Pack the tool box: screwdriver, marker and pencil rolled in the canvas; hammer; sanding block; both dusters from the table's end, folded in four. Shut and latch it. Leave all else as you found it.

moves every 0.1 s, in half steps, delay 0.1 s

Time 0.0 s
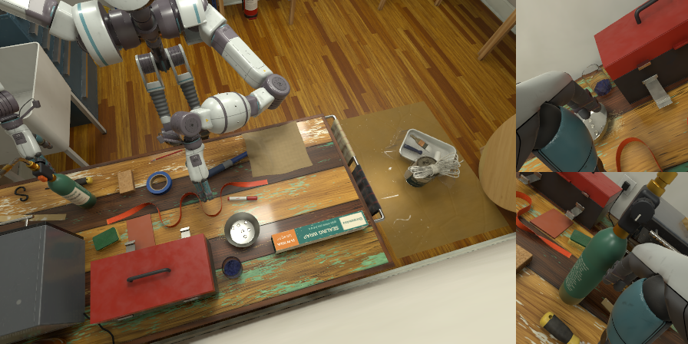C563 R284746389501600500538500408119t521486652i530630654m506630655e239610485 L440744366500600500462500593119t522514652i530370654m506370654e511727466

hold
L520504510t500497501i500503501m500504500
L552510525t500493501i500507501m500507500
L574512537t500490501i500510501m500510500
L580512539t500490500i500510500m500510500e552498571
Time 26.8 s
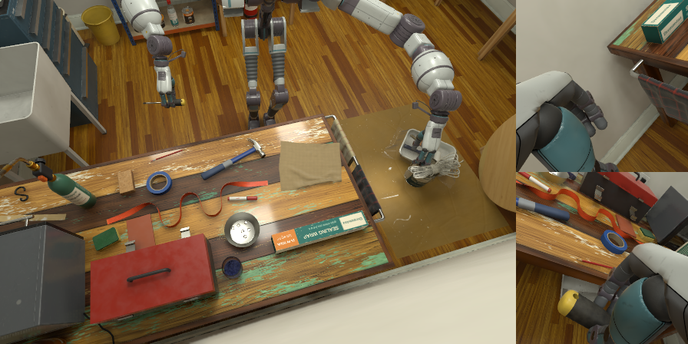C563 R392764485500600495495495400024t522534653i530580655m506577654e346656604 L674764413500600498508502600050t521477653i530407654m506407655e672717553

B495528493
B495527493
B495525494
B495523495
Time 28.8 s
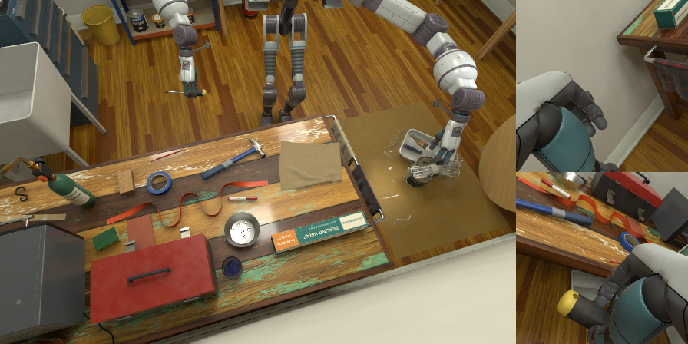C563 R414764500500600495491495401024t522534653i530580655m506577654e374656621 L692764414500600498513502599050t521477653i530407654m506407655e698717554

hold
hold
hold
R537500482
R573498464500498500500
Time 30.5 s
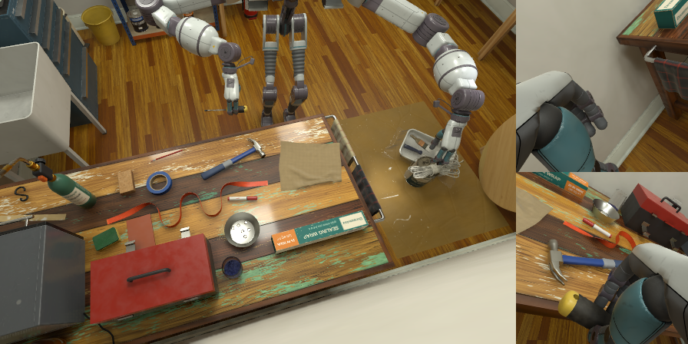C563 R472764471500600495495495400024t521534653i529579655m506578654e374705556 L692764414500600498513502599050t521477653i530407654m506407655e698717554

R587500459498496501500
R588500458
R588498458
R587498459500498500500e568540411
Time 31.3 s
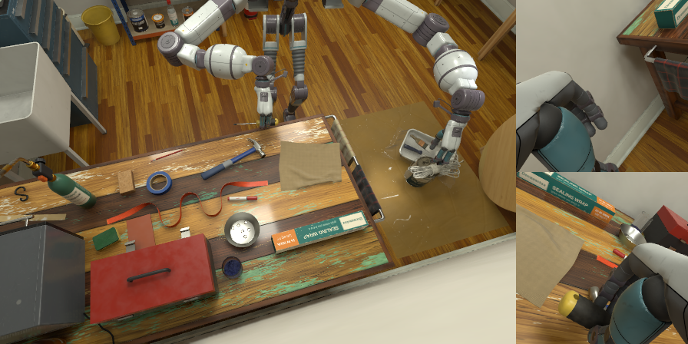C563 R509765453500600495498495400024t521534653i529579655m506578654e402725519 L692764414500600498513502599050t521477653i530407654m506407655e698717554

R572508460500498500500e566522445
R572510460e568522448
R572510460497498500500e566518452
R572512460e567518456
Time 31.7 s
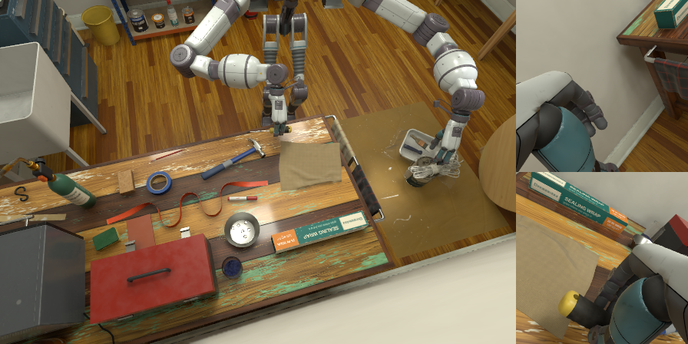C563 R524767444500600495499495400024t521534653i529579655m506578654e416730507 L692764414500600498513502599050t521477653i530407654m506407655e698717554

R572508460e568514458
R571508461e570512459
R571510461498498501500t503523493m500493497e568510463
R572510460e570508466
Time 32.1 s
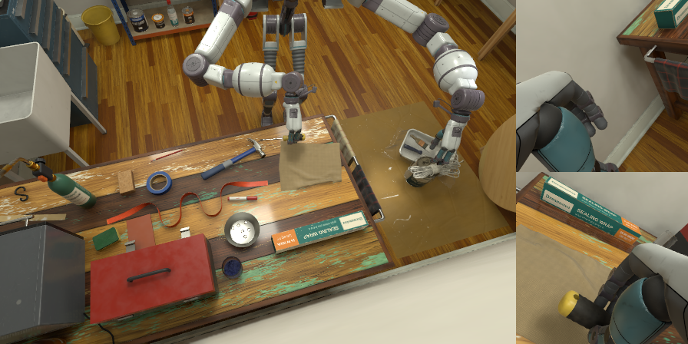C563 R540769435500600494500494400024t521534653i529579655m506578654e432732498 L692764414500600498513502599050t521477653i530407654m506407655e698717554

R572508460497498500500e570506469
R572510460e568506471
R572510460499498498500e569504472
R572510460e570504476
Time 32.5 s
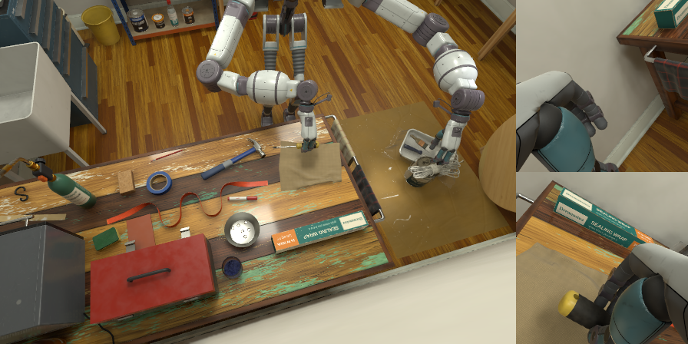C563 R556771426499600494501494400024t521534653i529579655m506577654e448733491 L692764414500600498513502599050t521477653i530407654m506407655e698717554

R571508461e571502478
R571510461497498500500e571500481
R571510458e572498482
R566508462e569496485
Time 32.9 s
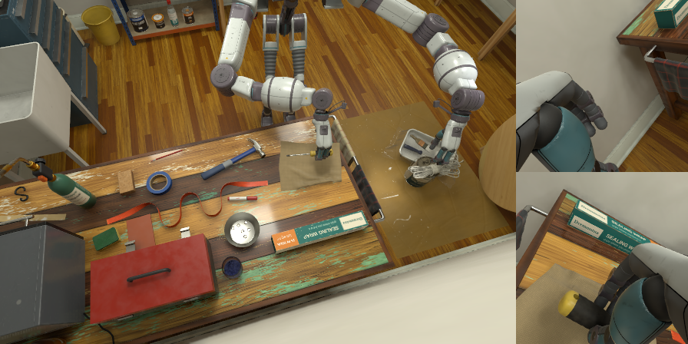C563 R572774417500600494502494400024t521534653i529579655m506577654e464733486 L692764414500600498513502599050t521477653i530407654m506407655e698717554

R541506478
hold
R497498500
hold
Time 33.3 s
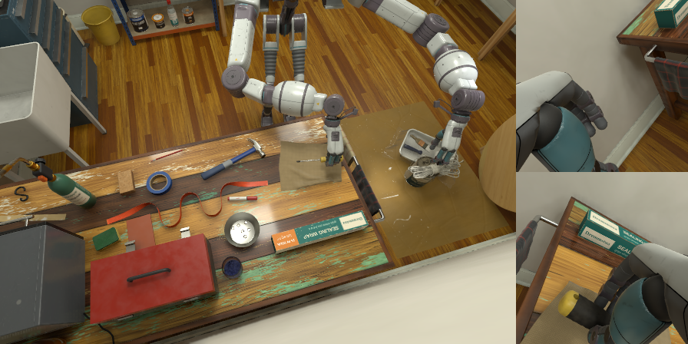C563 R579775413500600493502493400024t521534653i529579655m506577654e470733485 L692765414499600498513502599050t521477653i530407654m506407655e698717554

hold
hold
R502502499
hold
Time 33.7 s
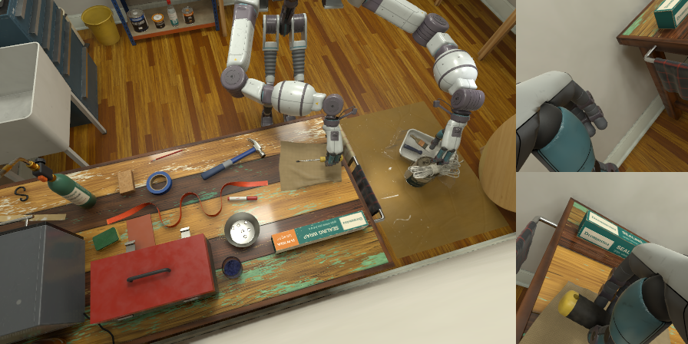C563 R579774413500600493502493400024t521534653i529579655m506577654e470733485 L692764414499600498513502599050t521477653i530407654m506407655e698717554

hold
hold
R488518494
R476538488500502500500
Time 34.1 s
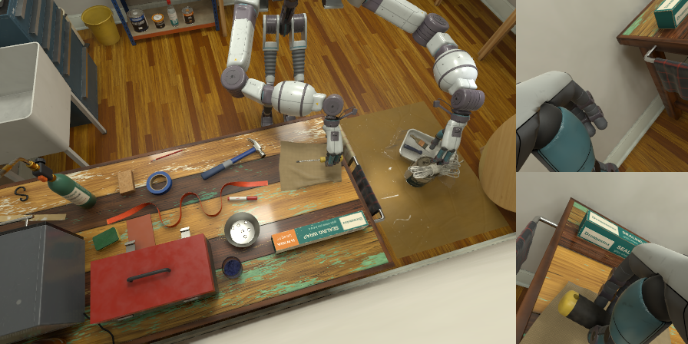C563 R578776412500600493502493400024t521534653i529579655m506577654e469734486 L692764414499600498513503599050t521477653i530407654m506407655e698717554

R469548486
R472542486
R482532493
R496520498e497504502
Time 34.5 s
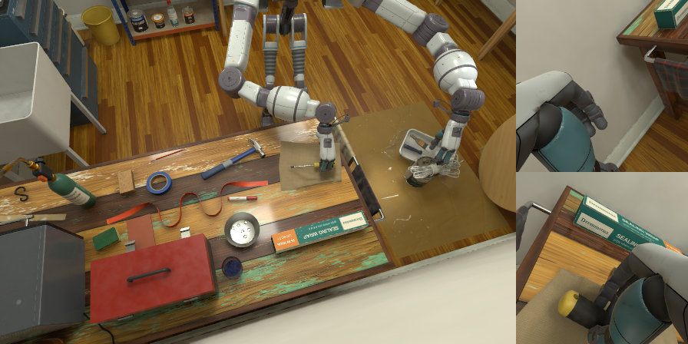C563 R573785410500600493501493400024t521534653i529579655m506577654e466738488 L692764414500600498513502599050t521477653i530407654m506407655e698717554

R500514500
R500514500500502500500t503518495i500488496m500495498
R500510500t501506499i500496499m500498500
Rt500499500i500501500m500501500
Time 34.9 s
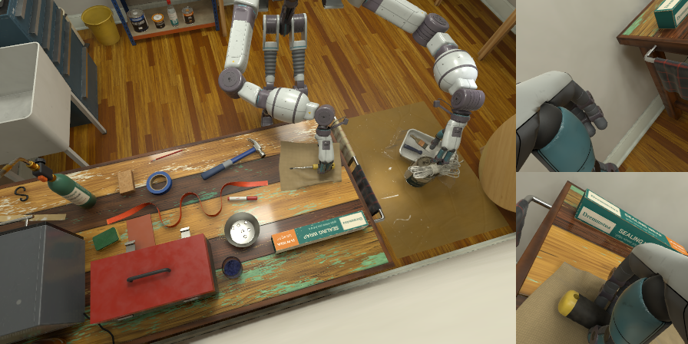C563 R573788410500600493501493400025t522533653i529580655m506578654e466739488 L692764414499600498513502599050t521477653i530407654m506407655e698717555

hold
Rm500501500
Rt499500500i500501500m500501500
Rt500498500i500503500m500503500
Rt500494500i500507500m500509500
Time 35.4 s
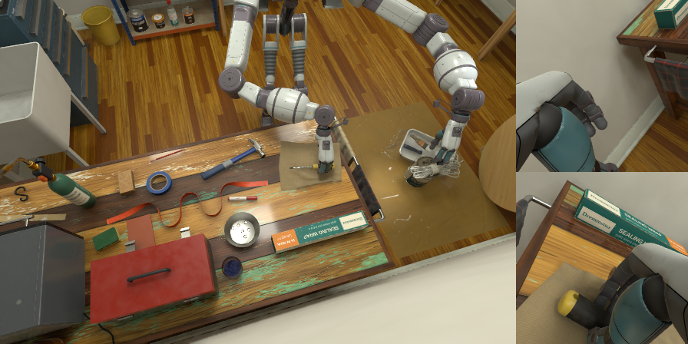C563 R573788410500600493501493400029t521531654i529582655m506579655e466739488 L692764414499600498513502599050t521477653i530407654m506407655e698717554

Rt500491500i500509500m500511500
Ri500508500m500511500
hold
Rt500499500m500503500
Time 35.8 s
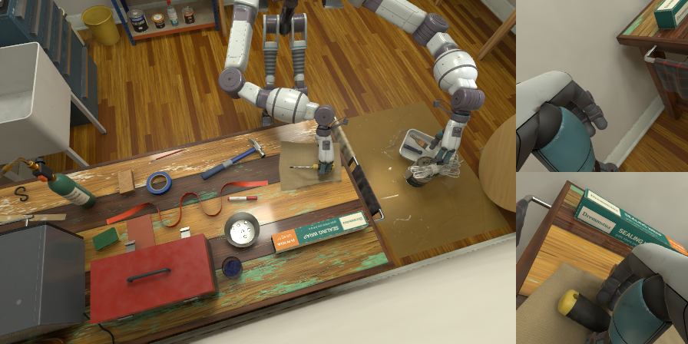C563 R573788410500600493501493400048t521523653i529592655m506592655e466739488 L692764414499600498513502599050t521477653i530407654m506407655e698717554

hold
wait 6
R498500501
hold
hold
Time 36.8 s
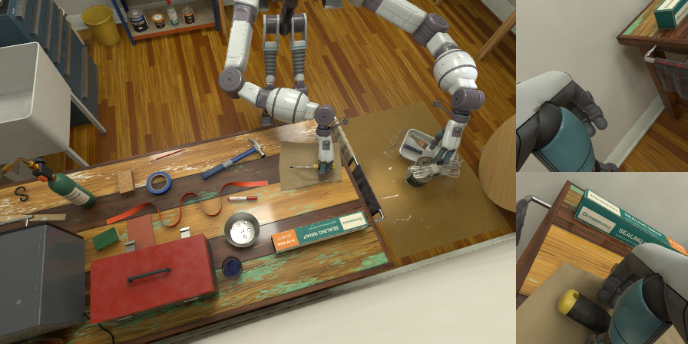C563 R573788410500600493501493400050t521522653i529593655m506593655e466739488 L692764414499600498513502599050t521477653i530407654m506407655e698717554

hold
R497478500
R494458499
R494448499e493474490
R494452499e493472490
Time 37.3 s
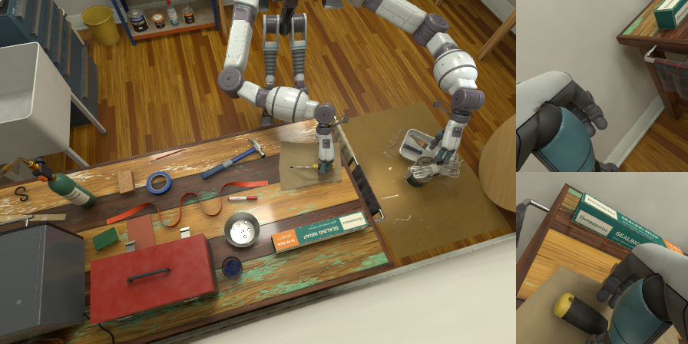C563 R572782410500600493501493400050t521522653i529593655m506593655e465736487 L692764414499600498513502599050t521477653i530407654m506407655e698717554

R494452499e493476490
R493456500e494480492
R496472501
hold
